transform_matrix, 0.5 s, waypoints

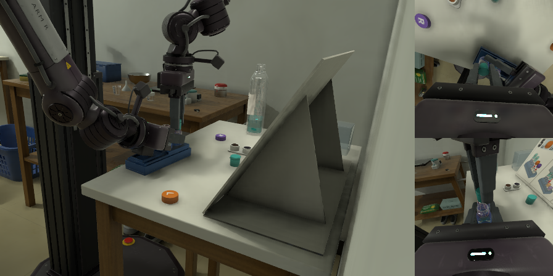R 264 -4 48, 7 95 -31, 100 -7 0, 26. L 267 2 84, -1 0 -100, 32 -95 0, 23. Base. Camera 691 -599 289, -47 83 -31, 86 51 5
right matrix: 0.024 0.997 0.070 0.264 0.312 -0.074 0.947 -0.004 0.950 0.000 -0.313 0.048; gripper: 0.026
left matrix: 0.948 0.318 -0.006 0.267 0.318 -0.948 0.000 0.002 -0.006 -0.002 -1.000 0.084; gripper: 0.023
base: 0.000 0.000 0.000

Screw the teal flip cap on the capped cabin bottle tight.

right matrix: 0.024 0.998 0.062 0.264 0.311 -0.066 0.948 -0.005 0.950 -0.003 -0.311 0.047; gripper: 0.036
left matrix: 0.953 0.302 0.001 0.267 0.302 -0.953 -0.006 0.003 -0.001 0.006 -1.000 0.083; gripper: 0.038
